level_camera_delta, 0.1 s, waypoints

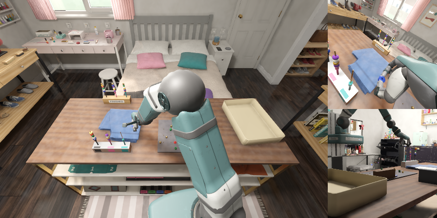R -177 674 514, -25 97 -6, -25 0 97, 6, tips 18 31 107, 18 59 109, 7 45 63. Base. Head -8 47. Camera 1680, 0 71 70, 100 0 0

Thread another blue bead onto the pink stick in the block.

R423488482500494501494t500503497i501492495m500500500 B500500500 E501501
